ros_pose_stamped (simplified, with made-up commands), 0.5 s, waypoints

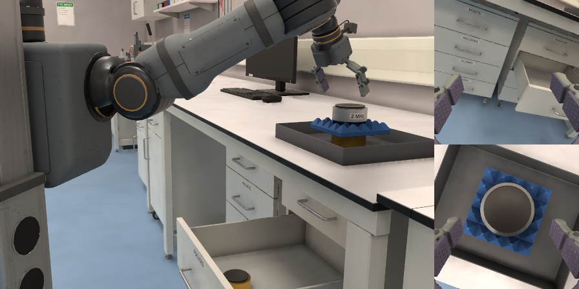R 512 -542 1028, 41 -29 -86, -57 -82 0, 106. L 621 248 780, 53 -85 -7, -79 -52 33, 106. Camera -661 -576 1145, 93 29 -21, 29 -96 0
right_pose: {position: {x: 0.5125, y: -0.5419, z: 1.0284}, orientation: {x: 0.921, y: -0.290, z: 0.248, w: 0.077}}
right_gripper: {position: 0.1060}
left_pose: {position: {x: 0.6211, y: 0.2484, z: 0.7804}, orientation: {x: 0.691, y: -0.242, z: 0.531, w: 0.427}}
left_gripper: {position: 0.1060}

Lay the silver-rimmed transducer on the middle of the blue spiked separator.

right_pose: {position: {x: 0.4929, y: -0.5276, z: 1.0629}, orientation: {x: 0.922, y: -0.290, z: 0.247, w: 0.077}}
left_pose: {position: {x: 0.6213, y: 0.2483, z: 0.7804}, orientation: {x: 0.691, y: -0.242, z: 0.532, w: 0.426}}
